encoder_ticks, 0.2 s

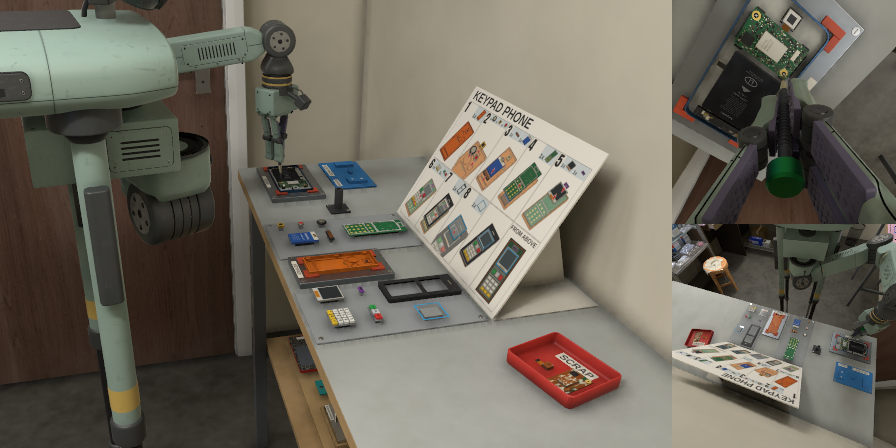R joints -105 111 72 110 64 98 52, 526 300 935, 0 0 -100, -88 -47 0, 6. Torso joints 557. Base. Camera 26 -1025 1420, 40 81 -42, 90 -43 3
852,3310,2872,3298,2778,3167,2641,6,557,0,0,2048

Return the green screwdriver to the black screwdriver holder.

845,3315,2871,3308,2771,3162,2300,0,557,0,0,2048
